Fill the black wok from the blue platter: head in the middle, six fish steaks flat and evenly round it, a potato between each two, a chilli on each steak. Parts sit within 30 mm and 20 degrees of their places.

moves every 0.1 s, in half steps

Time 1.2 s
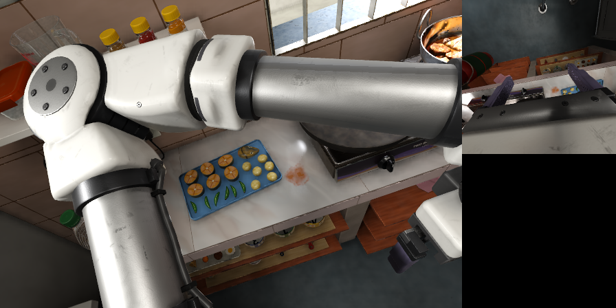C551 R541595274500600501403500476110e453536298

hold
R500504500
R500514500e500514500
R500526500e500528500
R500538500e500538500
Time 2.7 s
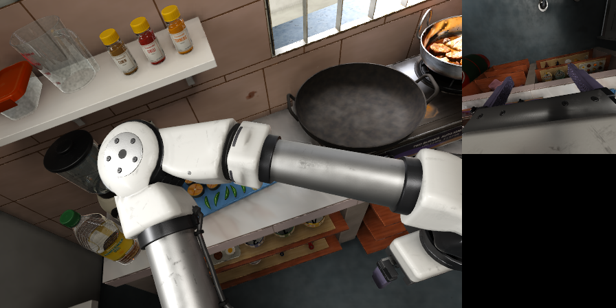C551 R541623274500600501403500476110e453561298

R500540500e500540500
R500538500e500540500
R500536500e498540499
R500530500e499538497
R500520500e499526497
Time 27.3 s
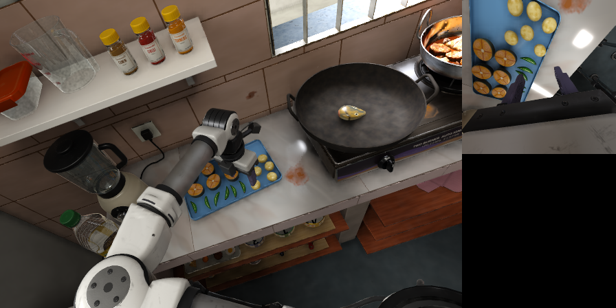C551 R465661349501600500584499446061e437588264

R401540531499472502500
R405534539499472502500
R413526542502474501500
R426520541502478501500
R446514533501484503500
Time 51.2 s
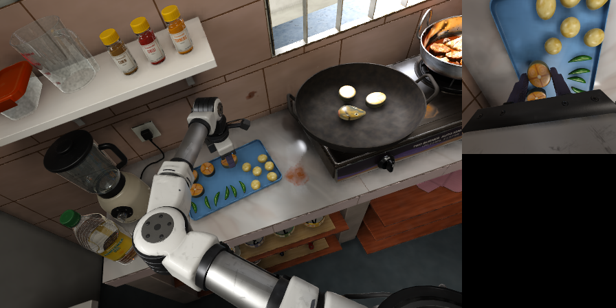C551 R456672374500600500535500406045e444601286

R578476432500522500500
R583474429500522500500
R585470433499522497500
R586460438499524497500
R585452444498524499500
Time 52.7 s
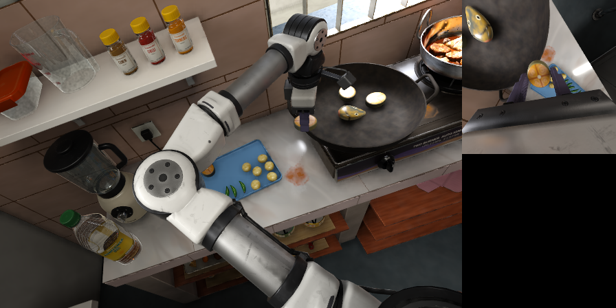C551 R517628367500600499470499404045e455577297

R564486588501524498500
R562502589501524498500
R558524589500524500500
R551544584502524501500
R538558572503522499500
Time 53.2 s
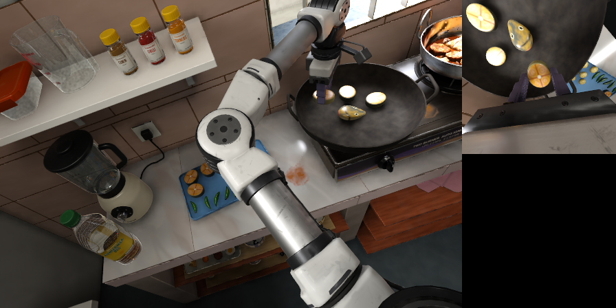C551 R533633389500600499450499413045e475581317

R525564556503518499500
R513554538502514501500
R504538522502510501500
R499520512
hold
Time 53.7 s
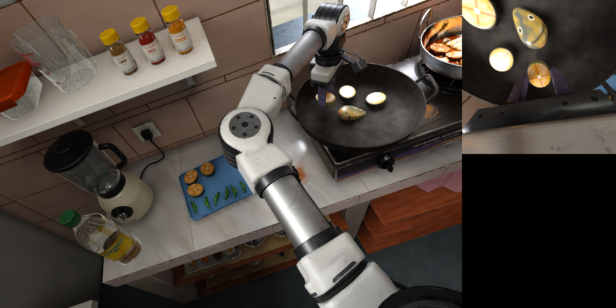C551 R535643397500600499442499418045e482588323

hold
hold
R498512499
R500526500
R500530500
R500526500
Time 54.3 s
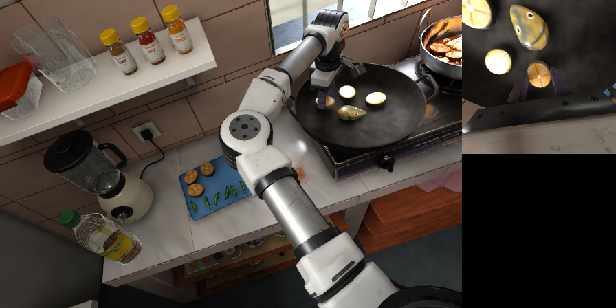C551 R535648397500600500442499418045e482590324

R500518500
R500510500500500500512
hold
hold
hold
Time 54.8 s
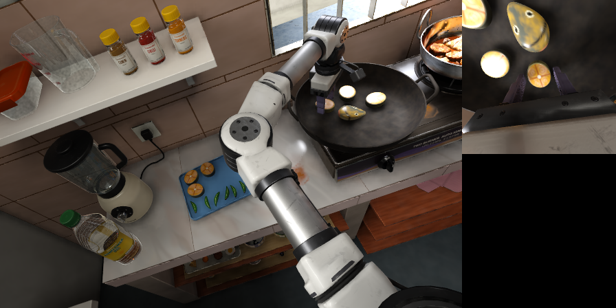C551 R535650397500600500442499418057e482592324

hold
hold
R500486500
R498470499500496500504
R499442494500486500500
R495420487500474500500
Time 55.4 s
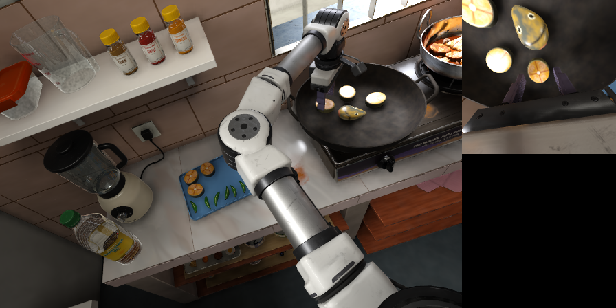C551 R535644396500600500446500416060e482588323

R488412465500468500500
R478420441500464500500
R466446418500462500500
R455476406500462500500
R447502405498462499500
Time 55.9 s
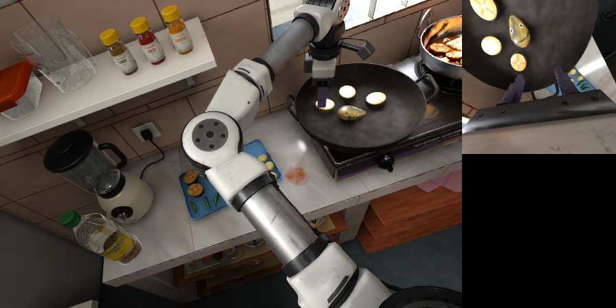C551 R528627380500600501476500403061e469577311

R440520408498462499500
R436534412498462499500
R432544419498464499500
R425550429498464499500
R421552438497464501500
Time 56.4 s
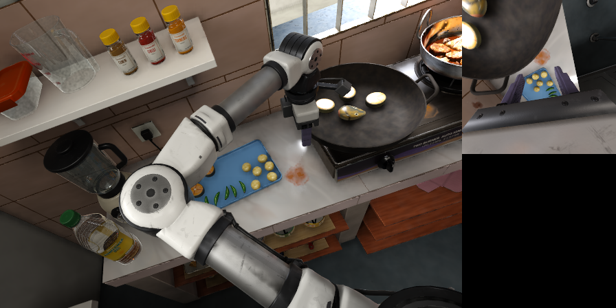C551 R510636358500600500510500400061e450578290

R417554448499464502500
R413556457500464500500
R409556466500466500500
R407554477500466500500
R403552486500466500500
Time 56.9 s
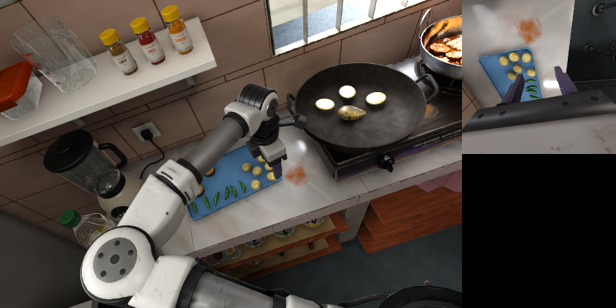C551 R487650348500600500541500409061e440584270

R400548494500464500500
R397544505499466502500
R398540515499466502500
R396538523500466500500
R396532528500466500500
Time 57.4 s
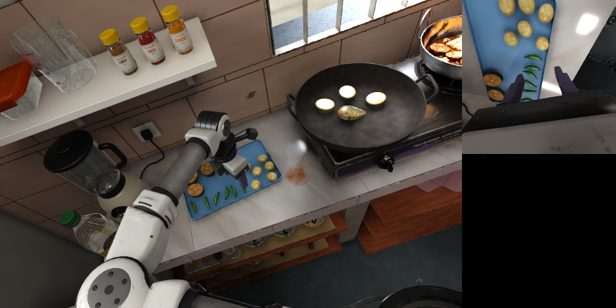C551 R459662350500600500568500427061e436590263

R397526533500466500500
R398522539501466503500
R398518546501466503500
R401514548502466501500
R411510548500468500500
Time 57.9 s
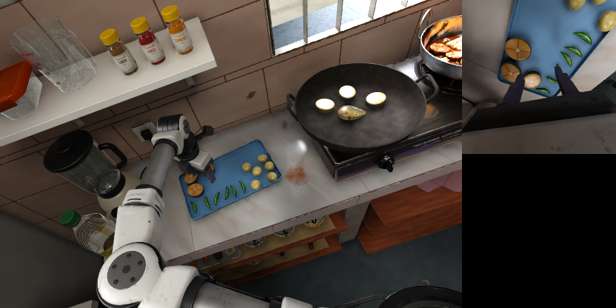C551 R432668361501600500588499452061e438596271

R423508544499472502500
R445508535501480503500
R464508524502486501500
R484506513
R495502507
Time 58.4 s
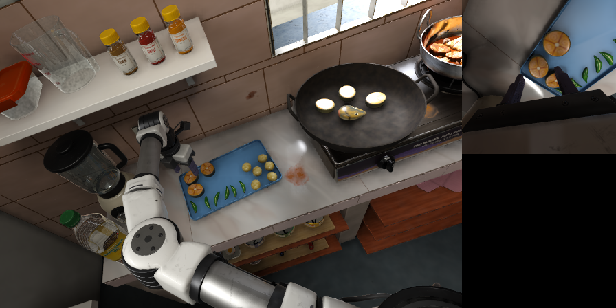C551 R419670368501600500595499467061e441600281

R501500503501500503500
hold
hold
R500506500500510500500
R500514500501520498500
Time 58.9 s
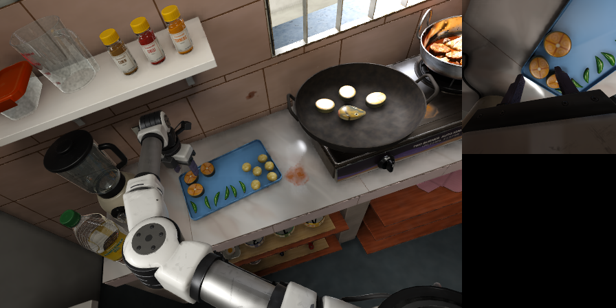C551 R419670368500600500594500465061e441600281

R503524499501516498500
R501530498500506500500
R500528500
R500524500
hold
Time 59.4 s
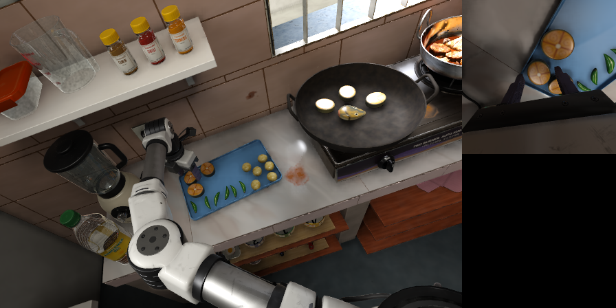C551 R419677368500600500591500458061e441604282

R500504500
hold
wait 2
R500502500
R500504500
R500506500
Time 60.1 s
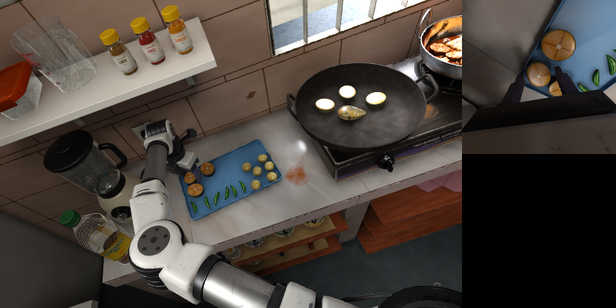C551 R419678368500600500591500459061e441604282

R500506500
R500506500
R500500500
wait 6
R502498501500500500482
hold
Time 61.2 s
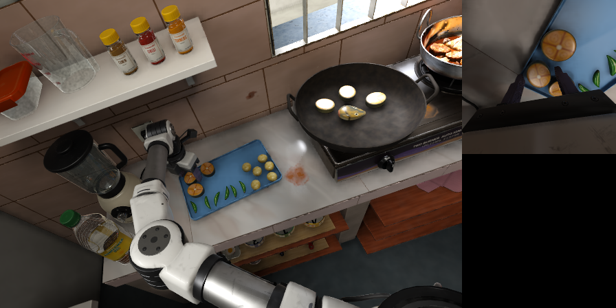C551 R419679368500600500591500459061e441604282

hold
hold
hold
hold
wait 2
R500486500
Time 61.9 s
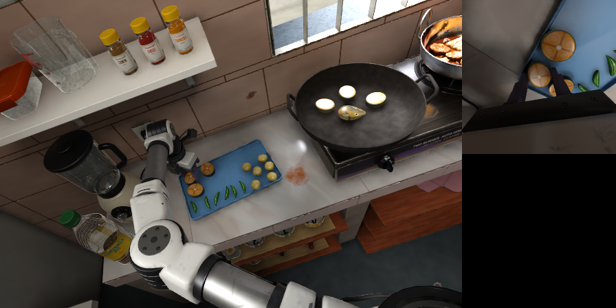C551 R419678368500600500591500459045e442604282

R504474498500502500500
R528466488500506500500
R559468475500508500500
R583474465500512500500
R598480460500514500500
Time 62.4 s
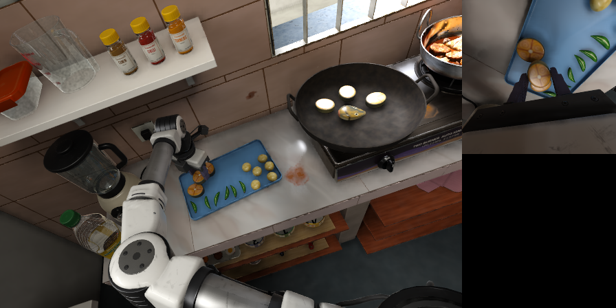C551 R432671363499600500588501452045e439598274

R603482459498516499500
R603480459499516497500
R603476459499516497500
R604470462498516499500
R601462466500516500500
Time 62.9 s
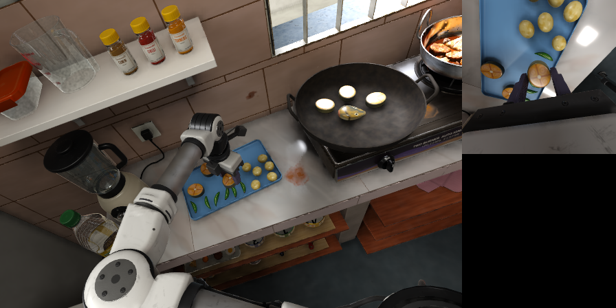C551 R460664352500600500580500440045e437591266

R601456470500516500500
R598448478498518499500
R596442484498518499500
R591436495499516497500
R587432504499516497500
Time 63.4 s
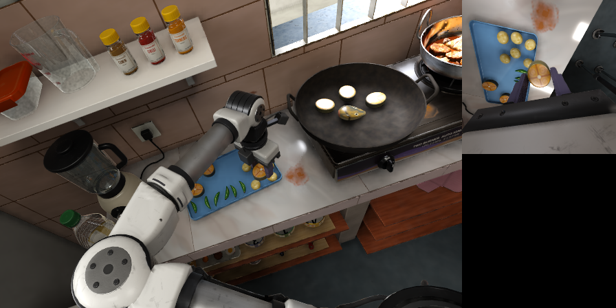C551 R485649348500600500569500428045e439582268

R585432517498516499500
R584434529500518500500
R585440542500518500500
R585450549500516500500
R587466557500516500500
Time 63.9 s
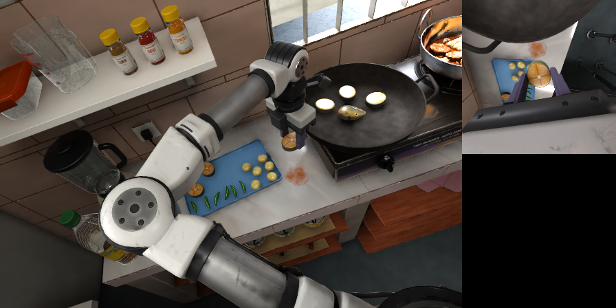C551 R508634357500600500557500418045e449574285

R589480561500516500500
R591500562500516500500
R586520562500516500500
R575536554501514498500
R559544545501512498500
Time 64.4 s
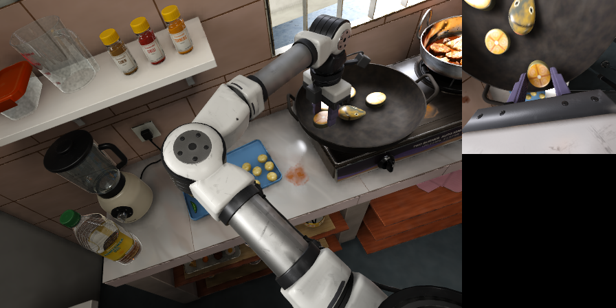C551 R530637373500600499545499411045e465576307

R536542532501508498500
R518532520502506501500
R506518509
hold
hold
hold
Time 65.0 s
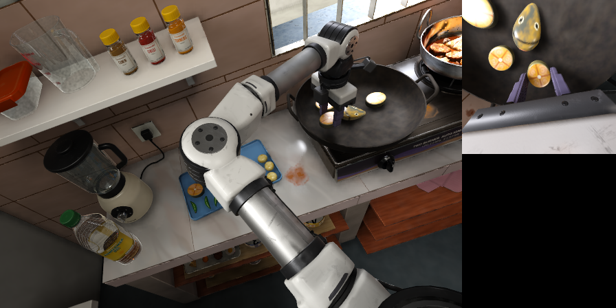C551 R533643376500600500542500409045e469580313

hold
R500512500
R500526500
R500530500
R500526500
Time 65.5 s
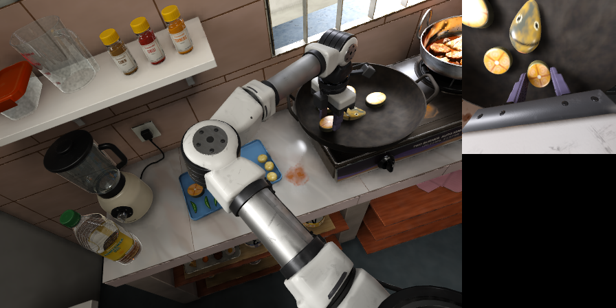C551 R533648377500600500542500409045e469582313

R500518500
R500510500499500497512
R500504500
R500500500500500500500
hold
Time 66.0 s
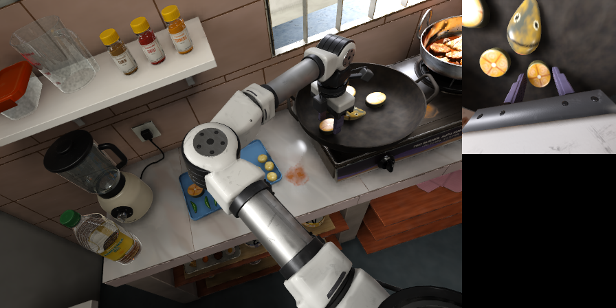C551 R533650376500600500542500409057e468584313

hold
hold
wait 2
R500488500
R497472498500498500504
R487450486500488500500
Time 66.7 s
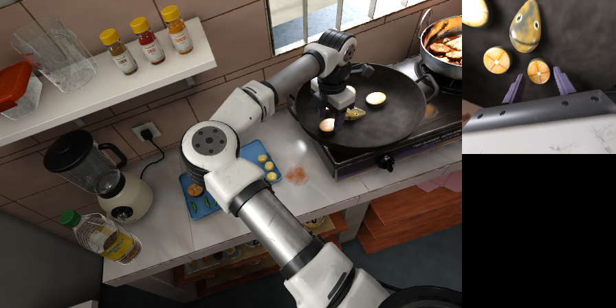C551 R533646376500600500543500410057e469582313

R476436471500476500500
R460438453500468500500
R444452437500464500500
R432472429500464500500e441480423
R428490428499464502500e435514426
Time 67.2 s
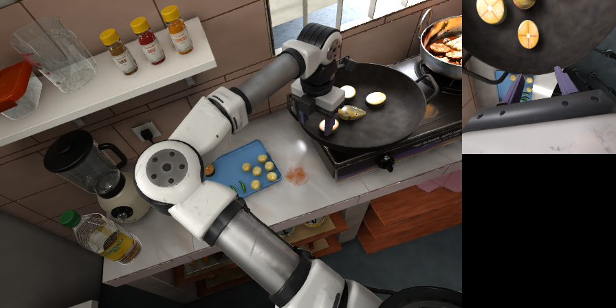C551 R519634361500600501568501427061e458573298

R423512435497462501500e437526425
R420528443498462499500e444520420
R420544454500462500500e453518424
R422552466500464500500
R421560477497464501500
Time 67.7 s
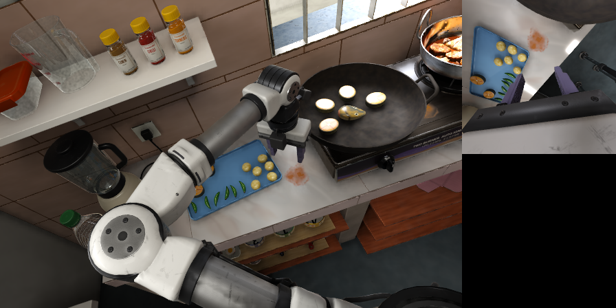C551 R498644349500600500589500454061e444579278

R420562489497462501500
R420562500500462500500
R420562510500464500500
R419558519500464500500
R417554528502462501500
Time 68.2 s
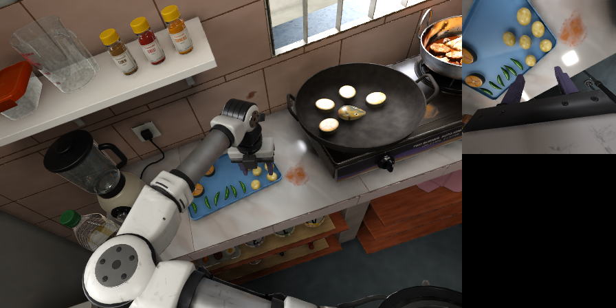C551 R477660351501600500599499487061e439586270

R414548533501462503500
R413542538499464502500
R412532544500464500500
R411526548502462501500
R409516551502462501500
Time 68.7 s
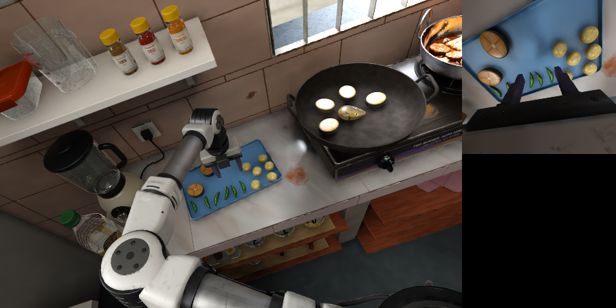C551 R453669362501600500597500522061e439593273

R409510551502464501500
R417502550500468500500
R429498543499472502500
R447498534501478503500
R465502522502486501500
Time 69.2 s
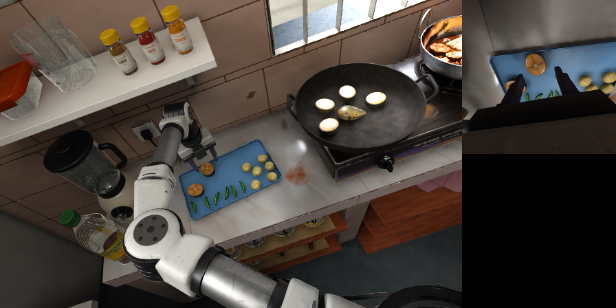C551 R435670373500600500588500547061e443597284

R483502510502494501500
hold
hold
hold
R502518501
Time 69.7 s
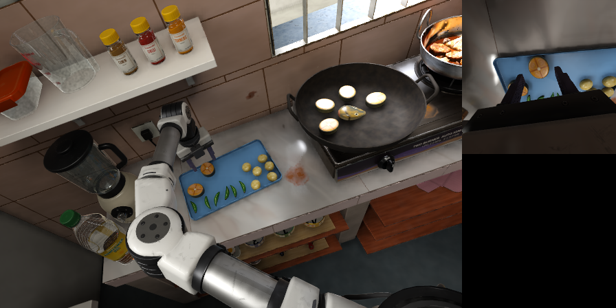C551 R433670374500600500588500548061e443598285

R502534501500502500500
R500542500
R500538500
R500528500
R500516500
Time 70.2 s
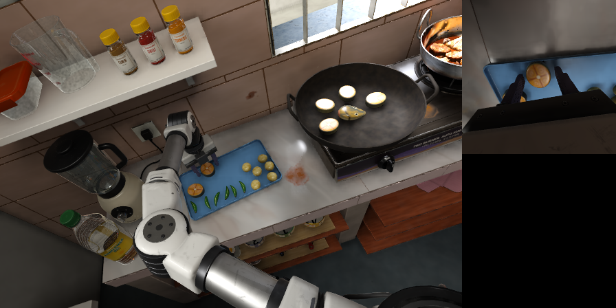C551 R433679374500600500588500547061e443602286

R500508500
hold
hold
R498500499500500500482
hold
hold
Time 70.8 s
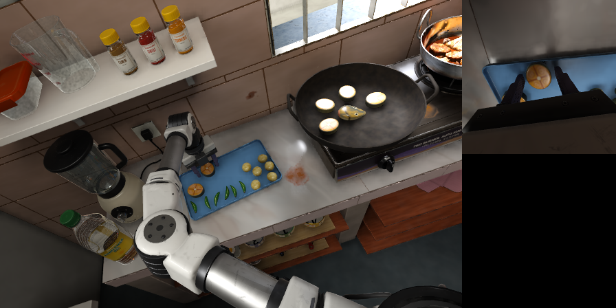C551 R433680374500600500588500547061e443603286

hold
hold
hold
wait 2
R500486500
R504472498500502500500
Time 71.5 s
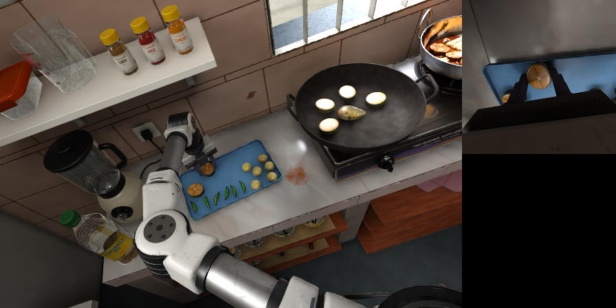C551 R433679374500600500588500547045e443603286

R527462482500506500500
R554462467500510500500
R576464453500512500500
R588470446500514500500
R595472444498514499500
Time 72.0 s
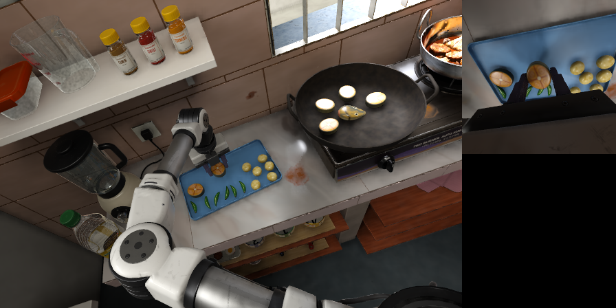C551 R448670365499600500592500539045e440594276

R596470445498516499500e491478464
R596464449498516499500e494474469
R596460452499516497500
R596454457499516497500
R595450461498516499500
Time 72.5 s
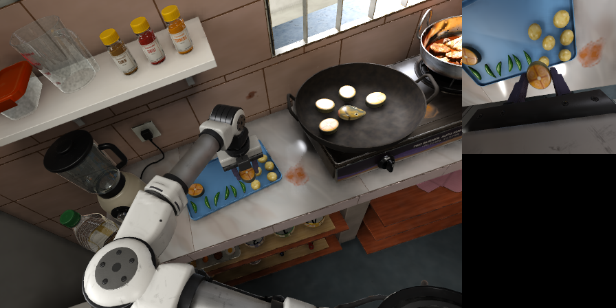C551 R473660352500600500597500525045e438586269

R593444471500516500500
R593438481500516500500
R589432494498516499500
R586430506498516499500
R585432522498518499500
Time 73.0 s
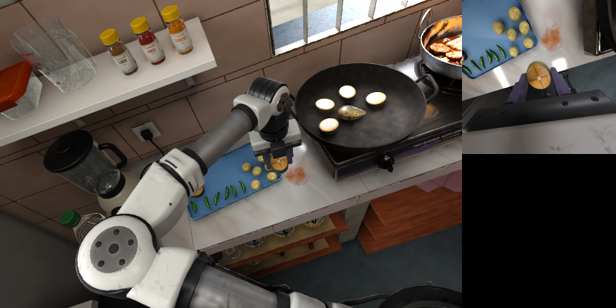C551 R497644348500600500599500511045e443576275

R585436535500518500500
R589450544500516500500e543488578
R592464549500516500500e542520590
R597484550501516498500e550528593
R600504545500516500500e559518587
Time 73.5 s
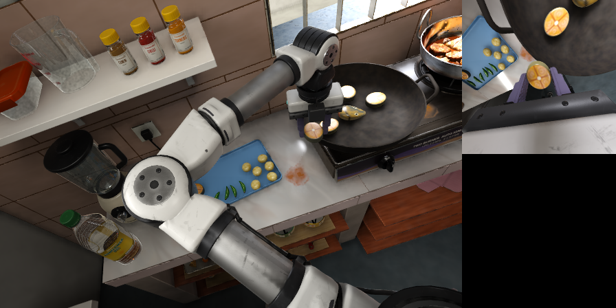C551 R521632359500600500600500495045e455576296

R603520534500516500500
R601530526500516500500
R591540516501516498500
R576544509501514498500
R553538505501510498500
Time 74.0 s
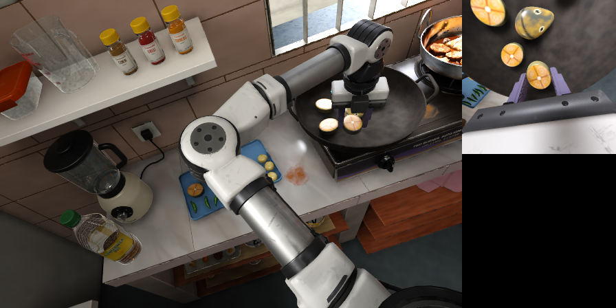C551 R546641365500600500598500481045e471580314

R532528503500506500500
R513516502
hold
hold
hold
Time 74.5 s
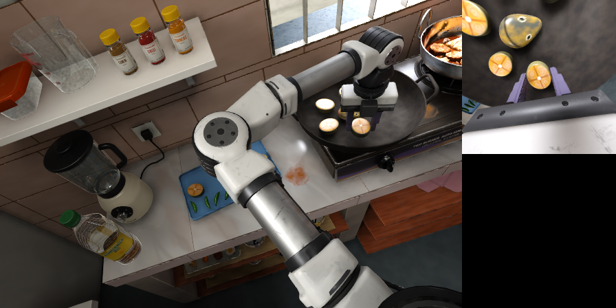C551 R550645365500600500598500478045e474582316

R501512498
R501526498
R501530498
R500524500
R500516500
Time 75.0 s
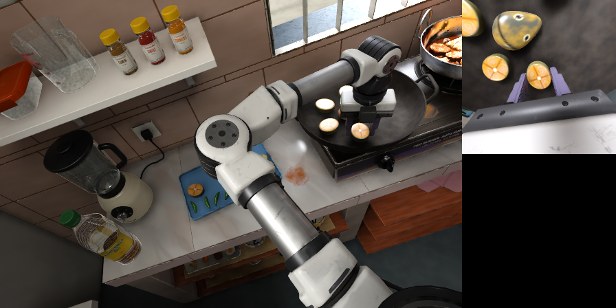C551 R550650365500600500598500478045e473584317

R500510500500500500512
hold
R500502500
hold
hold
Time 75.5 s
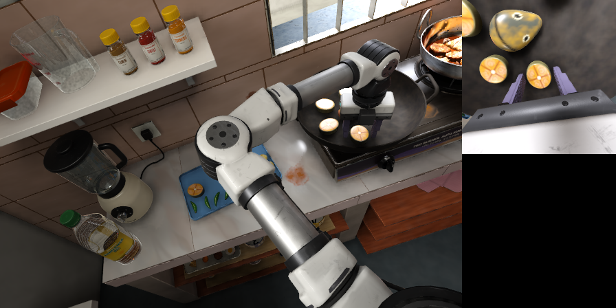C551 R550652365500600500598500478057e473585317

hold
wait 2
R500486500
R496470499501502498500
R476450496501508498500
R452440492500514500506
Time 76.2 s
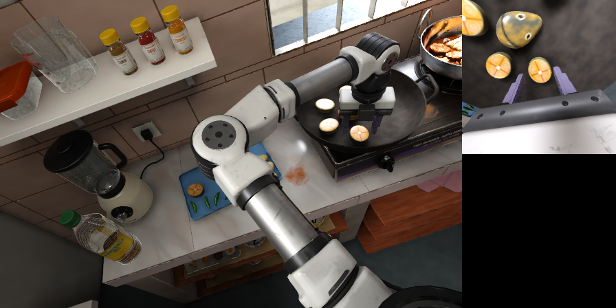C551 R548646364501600500597500476057e472582315

R427440486500520500500
R409450481500522500500
R398462476500524500500
R396474472499526502500
R395490466499526502500
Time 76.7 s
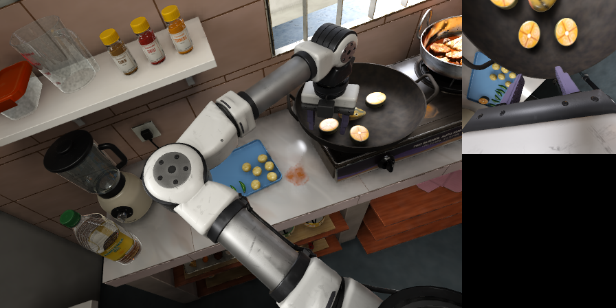C551 R525634359500600500590500456063e456578299

R396506465500524500500
R397522466500524500500e442532421
R402536466500526500500
R404548470500526500500
R406554474499524502500
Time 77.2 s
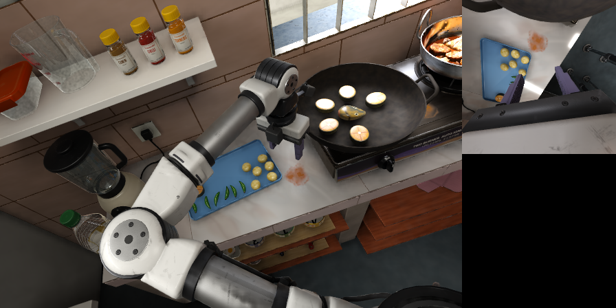C551 R497640351501600501577500437063e442586278

R407560480499524502500
R408562485500524500500
R406560491500524500500
R405556497500524500500
R401550502500524500500
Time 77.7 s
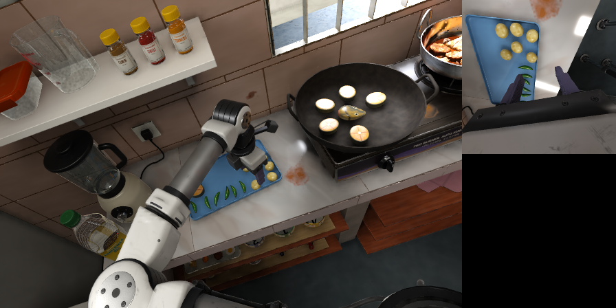C551 R472656347500600500562500421063e436596264

R398546507500522500500
R396540511500522500500
R395534515502524501500
R393528518501524503500
R394524519501522503500
